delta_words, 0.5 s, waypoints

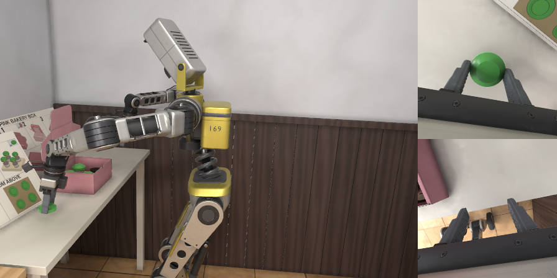R -397 459 1696, -20 98 1, 8 0 100, 67. L -531 546 1126, -21 98 -2, -12 0 99, 57. Base. Camera 602, 1 24 97, 100 -4 0

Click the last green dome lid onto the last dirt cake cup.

R right 0 L right 24 up 65 away 182 cw 6 close 13 B500500500
